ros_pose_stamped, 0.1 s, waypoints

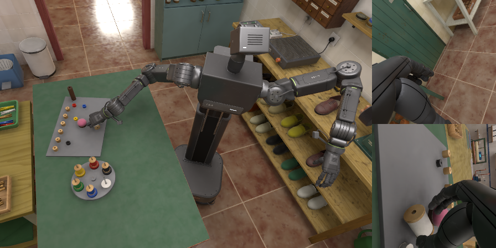R 199 -649 48, -35 -39 -85, 74 -67 0, 42, tips 13 12 104, 20 66 105, 6 67 106, -8 34 56, -18 33 50. L 392 410 333, 0 0 -100, -100 0 0, 81, tips 13 10 103, 18 -89 104, 3 -90 105, -11 -90 102, -24 -88 86. Base. Camera 920 -145 1156, -61 -1 -79, -18 98 12
right_pose: {position: {x: 0.1995, y: -0.6491, z: 0.0476}, orientation: {x: 0.879, y: 0.390, z: -0.250, w: 0.112}}
right_gripper: {position: 0.0418}
right_thumb: {thumb_x: 0.0128, thumb_y: 0.0121, thumb_z: 0.1043}
right_index: {index_x: 0.0198, index_y: 0.0663, index_z: 0.1055}
right_middle: {middle_x: 0.0058, middle_y: 0.0667, middle_z: 0.1056}
right_ring: {ring_x: -0.0082, ring_y: 0.0340, ring_z: 0.0556}
right_little: {little_x: -0.0180, little_y: 0.0328, little_z: 0.0499}
left_pose: {position: {x: 0.3924, y: 0.4102, z: 0.3333}, orientation: {x: 0.707, y: -0.707, z: 0.000, w: 0.001}}
left_gripper: {position: 0.0806}
left_thumb: {thumb_x: 0.0126, thumb_y: 0.0104, thumb_z: 0.1033}
left_index: {index_x: 0.0177, index_y: -0.0891, index_z: 0.1042}
left_middle: {middle_x: 0.0033, middle_y: -0.0895, middle_z: 0.1052}
left_ring: {ring_x: -0.0106, ring_y: -0.0901, ring_z: 0.1021}
left_little: {little_x: -0.0237, little_y: -0.0879, little_z: 0.0857}
base: {forward: 0.0000, left: 0.0000, turn_left: 0.000}

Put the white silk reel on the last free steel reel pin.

right_pose: {position: {x: 0.1996, y: -0.6492, z: 0.0299}, orientation: {x: 0.879, y: 0.390, z: -0.250, w: 0.112}}
right_gripper: {position: 0.0421}
right_thumb: {thumb_x: 0.0129, thumb_y: 0.0125, thumb_z: 0.1043}
right_index: {index_x: 0.0198, index_y: 0.0662, index_z: 0.1054}
right_middle: {middle_x: 0.0057, middle_y: 0.0664, middle_z: 0.1055}
right_ring: {ring_x: -0.0082, ring_y: 0.0340, ring_z: 0.0557}
right_little: {little_x: -0.0178, little_y: 0.0329, little_z: 0.0493}
left_pose: {position: {x: 0.3923, y: 0.4101, z: 0.3334}, orientation: {x: 0.707, y: -0.707, z: 0.000, w: 0.001}}
base: {forward: -0.0004, left: -0.0001, turn_left: 0.000}
